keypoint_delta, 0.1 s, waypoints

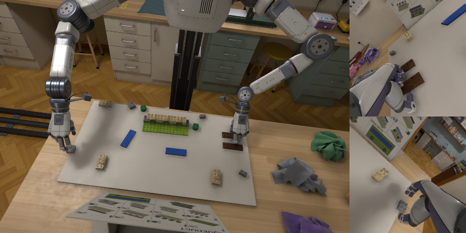R -362 771 467, 0 100 1, 4 1 -100, 56, tips 15 11 124, 24 82 126, 6 82 125, -10 40 66, -22 39 59. L 358 846 574, 0 100 0, 6 0 100, 26, tips 16 -19 106, 16 -75 107, 6 -43 74, -10 -40 66, -22 -39 60. Base. Camera 851, 7 78 63, 100 -9 0

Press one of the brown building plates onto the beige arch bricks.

R483514491500500504500500495t500499500i500501500m500501500r500501499l500499499 L501501501499500499499499499t500500500i499498501m500500500r500500500l500500500 B500500500
